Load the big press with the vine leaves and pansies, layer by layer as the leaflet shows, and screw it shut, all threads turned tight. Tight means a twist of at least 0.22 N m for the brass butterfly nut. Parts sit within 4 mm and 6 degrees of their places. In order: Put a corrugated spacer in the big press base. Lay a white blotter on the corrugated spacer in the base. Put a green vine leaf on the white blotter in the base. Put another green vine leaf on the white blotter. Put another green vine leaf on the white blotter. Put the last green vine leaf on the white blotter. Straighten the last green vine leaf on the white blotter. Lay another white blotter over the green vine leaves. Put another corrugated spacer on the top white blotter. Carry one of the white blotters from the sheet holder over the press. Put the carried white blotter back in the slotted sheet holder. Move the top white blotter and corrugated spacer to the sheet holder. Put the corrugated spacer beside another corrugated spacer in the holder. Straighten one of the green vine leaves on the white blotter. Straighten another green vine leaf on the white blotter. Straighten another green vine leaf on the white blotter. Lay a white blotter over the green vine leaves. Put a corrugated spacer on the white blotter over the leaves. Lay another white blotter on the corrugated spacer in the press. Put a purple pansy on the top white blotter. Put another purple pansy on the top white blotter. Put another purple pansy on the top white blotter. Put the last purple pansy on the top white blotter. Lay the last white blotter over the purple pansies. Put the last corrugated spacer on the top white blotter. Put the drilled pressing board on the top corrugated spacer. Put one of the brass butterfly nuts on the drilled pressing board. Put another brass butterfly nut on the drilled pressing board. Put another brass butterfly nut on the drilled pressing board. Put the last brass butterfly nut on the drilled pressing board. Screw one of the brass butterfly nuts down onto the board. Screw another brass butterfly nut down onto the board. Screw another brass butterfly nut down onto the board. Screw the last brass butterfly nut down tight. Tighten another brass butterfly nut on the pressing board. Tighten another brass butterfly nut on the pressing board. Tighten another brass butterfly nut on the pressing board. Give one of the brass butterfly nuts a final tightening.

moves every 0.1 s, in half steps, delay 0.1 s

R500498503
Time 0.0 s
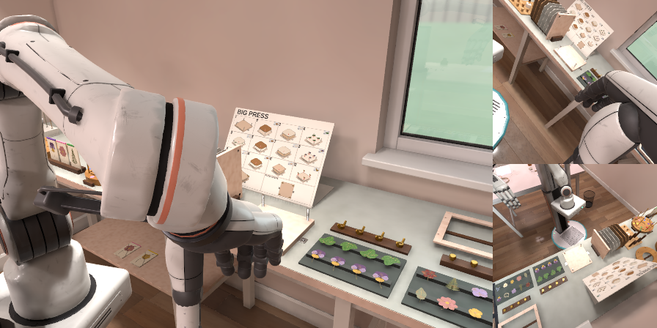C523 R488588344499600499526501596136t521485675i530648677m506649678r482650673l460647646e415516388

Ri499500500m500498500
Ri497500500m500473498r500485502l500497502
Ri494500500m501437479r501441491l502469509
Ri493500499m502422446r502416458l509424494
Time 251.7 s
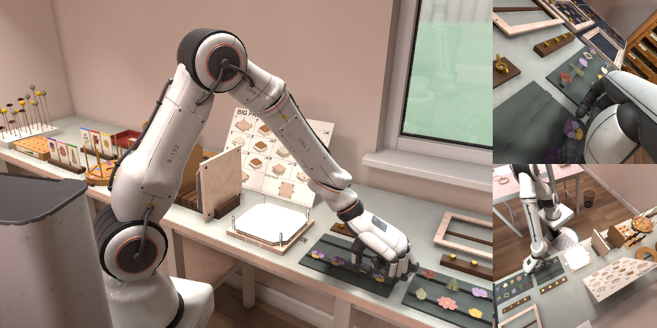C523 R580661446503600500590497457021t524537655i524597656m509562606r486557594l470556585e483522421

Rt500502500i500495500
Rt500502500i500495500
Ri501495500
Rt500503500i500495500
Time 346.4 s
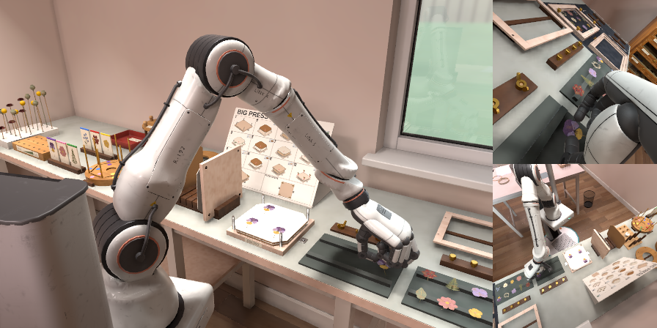C523 R586659455503600499590497457015t524539654i524590657m509562599r486558588l469557579e486526426

R500498500
hold
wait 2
R490480507500502500500
R481460518
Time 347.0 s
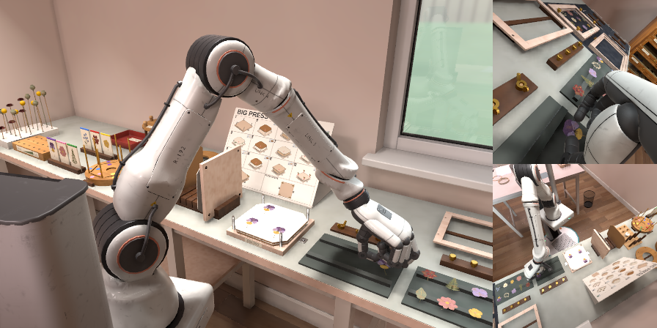C523 R586659456503600499590497457015t524539654i524590657m509562599r486558588l469557579e486526426

R466444537500504500500
R453442552500506500500
R438450569499508501500
R425464581499508501500
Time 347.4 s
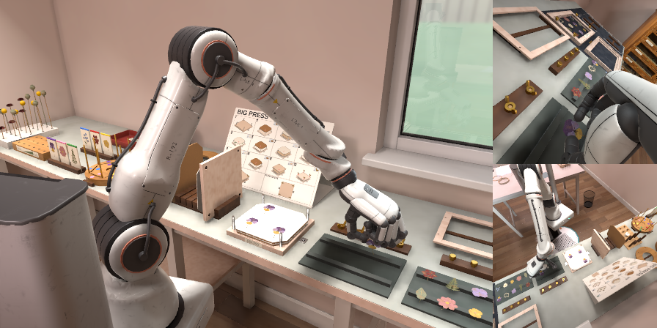C523 R578647465504600499588496454015t524539654i524590657m509562599r486558588l469557579e479522426

R421476588500508503500
R421482591500508503500
R424486588500508503500
R421490588500508503500
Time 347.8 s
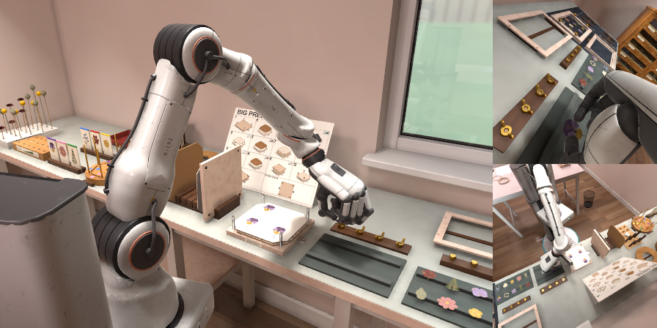C523 R561642483504600498585496448015t524539654i524590657m509562599r486558588l469557579e472521431

R419494589500508503500
R422500587500506503500
R427508583500506503500
R434514576503506503500
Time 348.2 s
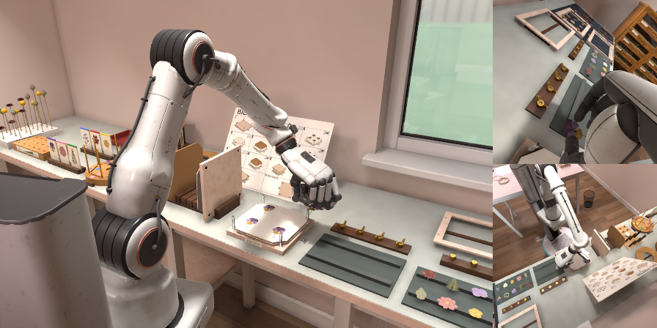C523 R544641502503600498582496443015t524539654i524590657m509562599r486558588l469557579e468524440

R450516555503506503500
R466512537
R482506519
hold
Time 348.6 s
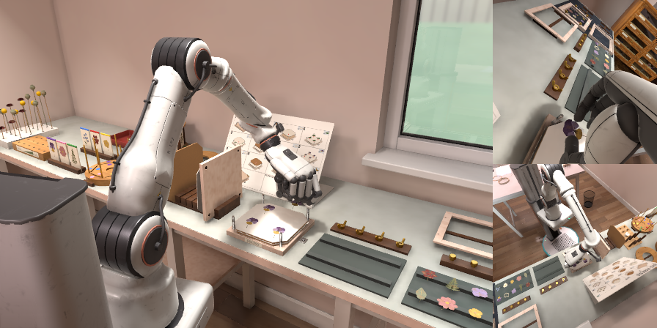C523 R534645513502600498580497440015t524539654i524590657m509562599r486558588l469557579e466528448

hold
hold
hold
R500520497
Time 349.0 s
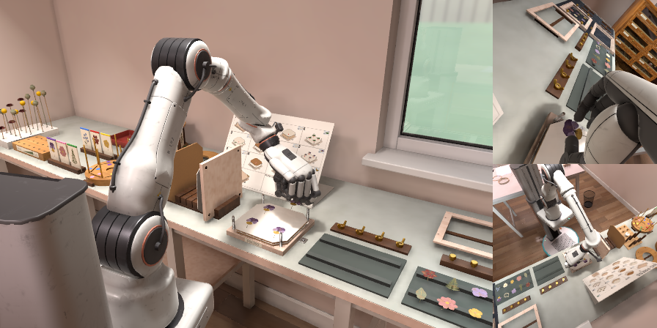C523 R534645513502600498580498440015t524539654i524590657m509562599r486558588l469557579e466528449

R497540497
R497546497501498499500
R497536497
R499528496
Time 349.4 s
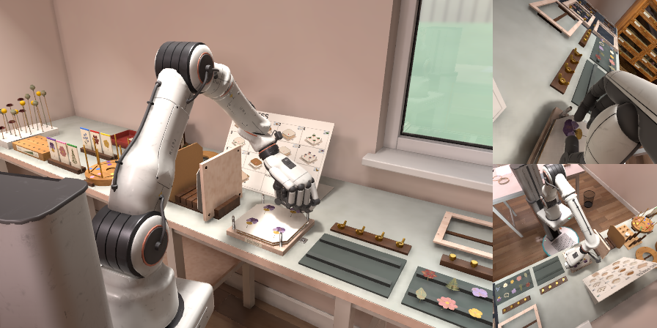C523 R534653513502600499581498441015t524539654i524590657m509562599r486558588l469557579e467530451

R499520499
R499510499
hold
hold
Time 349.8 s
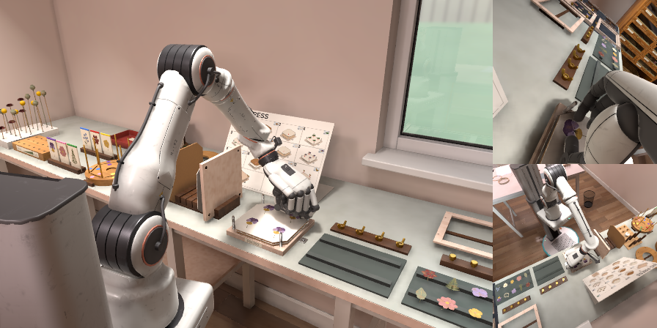C523 R534657513502600499581498441015t524539654i524590657m509562599r486558588l469557579e467532453

R501498499t500501500i500498499
Ri500499500
Rt500499500i500501500
Rt500498500i500502500
Rt500497500i500503500
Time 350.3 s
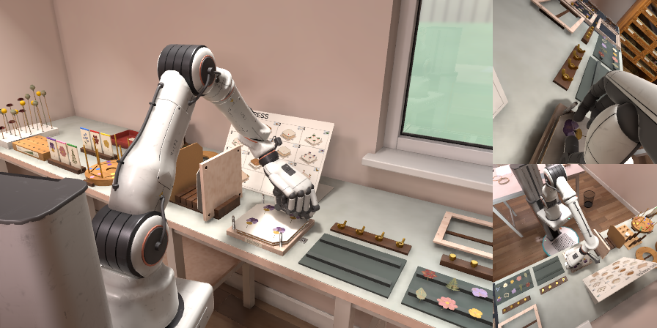C523 R534657513502600499581498441016t524539655i524590657m509562599r486558588l469557579e467532453

Rt499494500i499508500m500500503r500499502l500499502
Rt500496500i499507499m500500505r500500503l501499503
Rt500498500m500500505r500499504l501499504
Rm500500503r500500503
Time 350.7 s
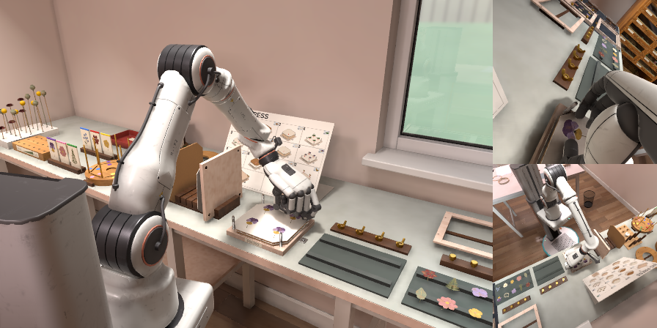C523 R534657513502600499581498441025t523534655i524598657m509561602r486558590l469556582e467532453

Rm500500502r500500503
Rr500500502l500500501
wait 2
R499486499
R497470497
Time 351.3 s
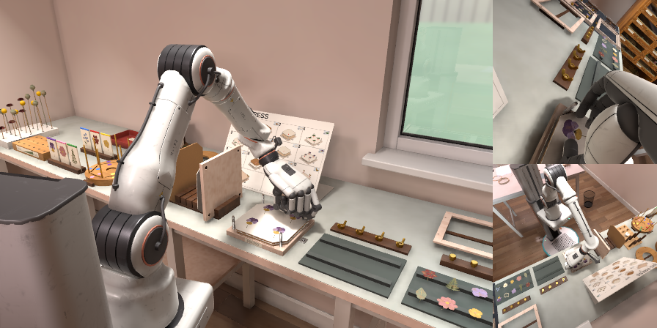C523 R534657513502600499581498441025t524534655i524599656m509561605r486557594l469556584e467532453

R493448496500496500500
R485434490500492500500
R456432473501484501500
R424440457500476503500
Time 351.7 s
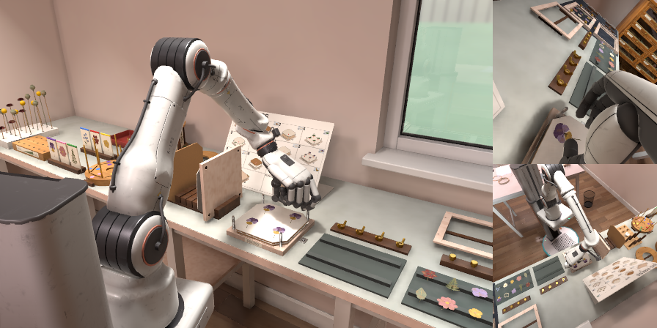C523 R532647512502600499582498443025t524534655i524599656m509561605r486557594l469556584e464527447

R410454450500476503500
R414466452500478503500
R435478463500482503500
R455486476498488504500
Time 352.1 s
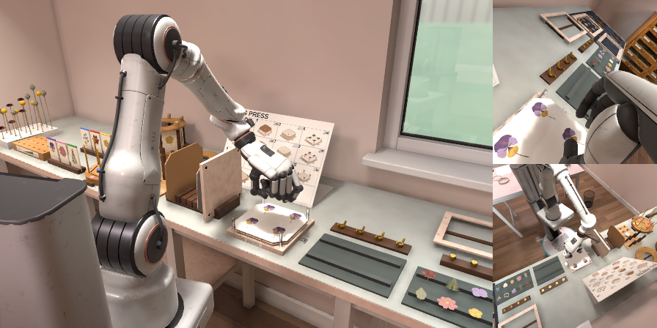C523 R515636503501600501591499459025t524534655i524599656m509562605r486557594l469556584e453515429

R476494487497494503500
hold
hold
hold
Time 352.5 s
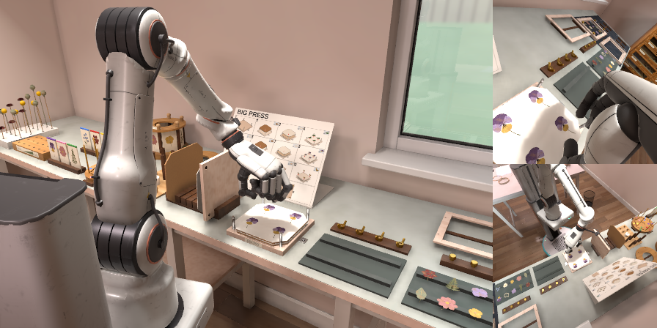C523 R509634500501600500593499464025t524534655i524599656m509561605r486557594l469556584e450513423

hold
hold
Rt500500502i500502503
Rt500492511i498512513
Rt500475521i497530521
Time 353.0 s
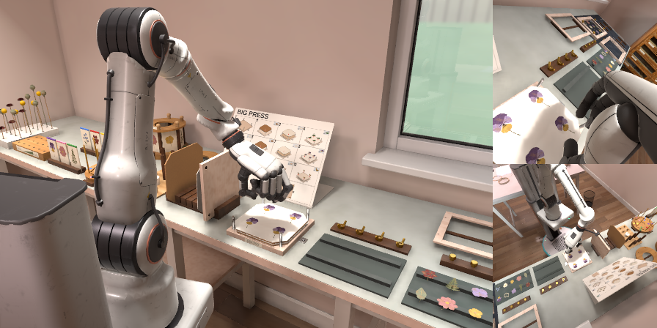C523 R509634500500600500593500464025t524534655i523600657m509561605r486557594l469556584e450513424

Rt500463519i498540516
Rt501461509i500533506
Rt498476501i501515500
Ri501506499
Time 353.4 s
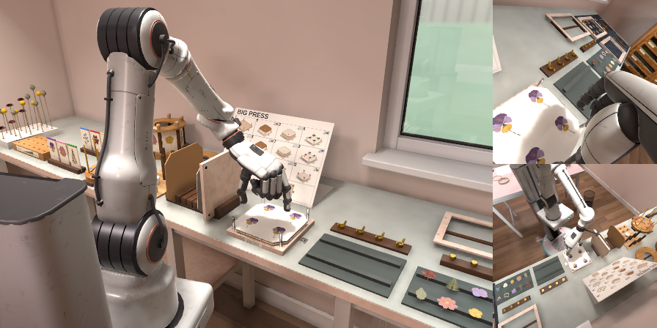C523 R509634500500600500593500464084t524497677i521642678m509561605r486557594l469556584e450513424

Rt498496499
hold
R506490500500502500500t499506501i500494502
R514474503501504501500t500513501i500489501
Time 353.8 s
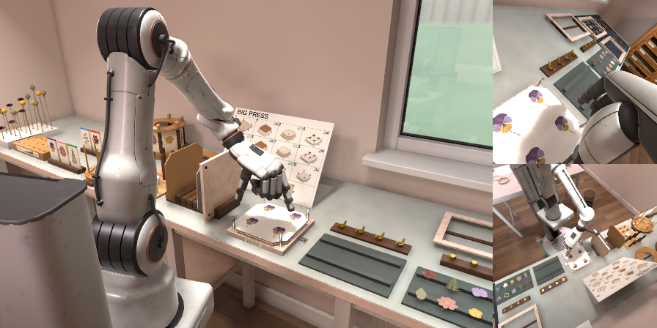C523 R509634500500600500593500464099t522485675i522648676m509561605r486557594l469556584e450513424

R529454508501508501500t500514501i500490501
R542436513500514500500i500490500
R552422517500516500500i500489500
R557416517500518500500i500488500
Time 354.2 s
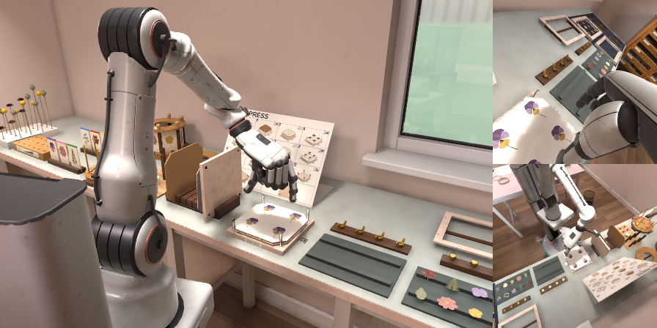C523 R515625502500600500591500458078t522499678i522635678m509561605r486557594l469556584e451513424

R560412517500518500500t500501498i500489500
R555420517499516499500t500508500i500489500
R546434514499514499500t500512500i500488500
R531454509500510500500t500511500i500488500
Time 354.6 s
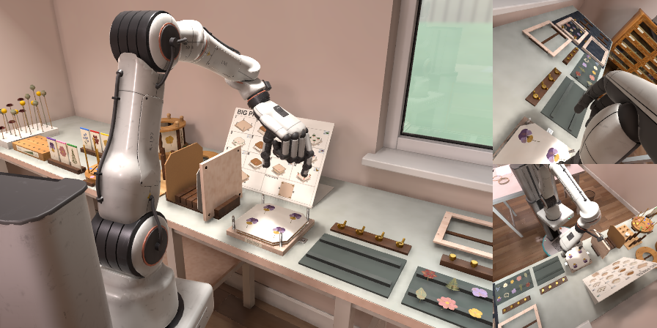C523 R527607506500600500585500447067t522503677i522620678m509562605r486557594l469556584e455515427

R518470505t500510500i500488500
R507488502t500510500i500488500
Rt500510500i500488500
Rt500510500i500488500
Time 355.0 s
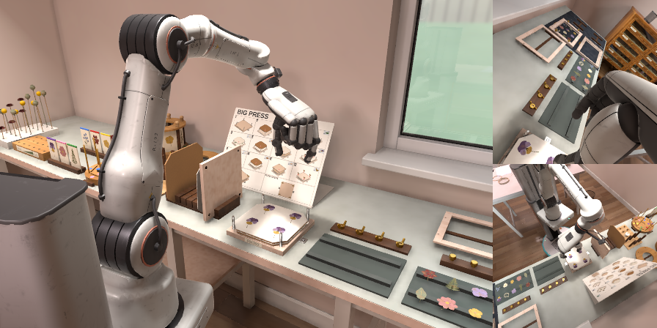C523 R532600507499600500582501443045t522517677i522605678m509561605r486557594l469556584e458516430

Rt499511500i500487500
Rt499511500i500487500
Rt500512500i500494500 B501505500
Rt500512500i500495500 B504514500
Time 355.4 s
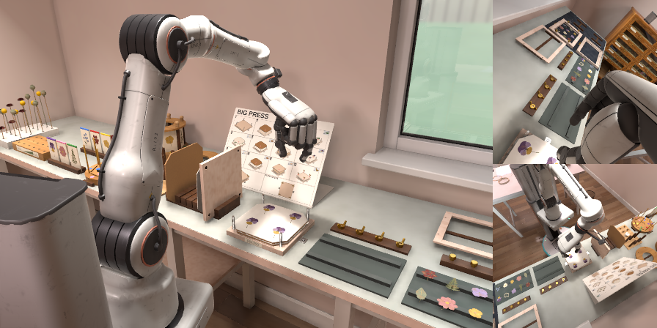C523 R532601507500600500582500443024t521530677i522589679m509561605r486557594l469556584e458516430

Rt500512500 B507526500
B510537500
Rt500505498i501493498m500500499r500500499 B513547500
Rt500502500i500500499m499500500r500499500 B515555500
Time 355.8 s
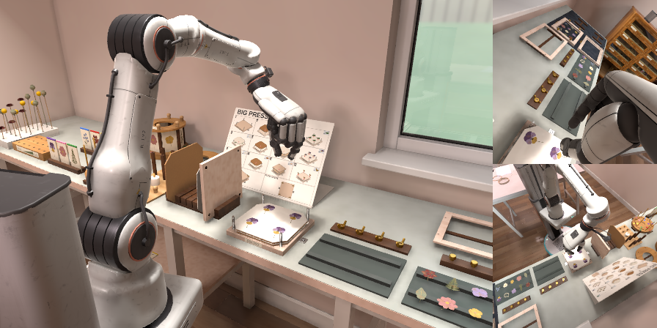C523 R523601512499600500582501443008t521544677i522584679m509562605r486557594l469556584e449516435

Rt500502499i500499499r500499500l501500500 B516559500
Rt501509498i501494498m500500498r500500498l501500498 B517562500
Rt502518495i503484495m500500495r500500496l501501496 B517562500
Rt502521493i504480492r500500496 B517560500
